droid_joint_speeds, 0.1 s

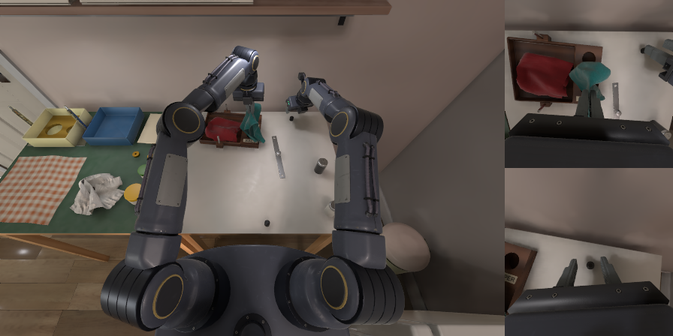R joints 2 73 -1 36 -13 42 -15, 789 -192 63, 48 13 -87, 26 -96 0, 44. L joints -12 76 33 27 -50 82 22, 690 5 149, 13 -8 -99, -10 -99 6, 3. Torso joints 496. Base. Head 0 57. Camera 46 -1 716, 54 0 -84, 0 -100 0

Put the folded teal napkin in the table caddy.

[0.00, 0.00, 0.00, 0.00, 0.00, 0.00, 0.00, 0.60, 0.19, 0.01, 0.04, -0.06, 0.08, -0.02, -0.22, 0.95, -0.001, 0.000, 0.000, 0.00, 0.00, 0.00]
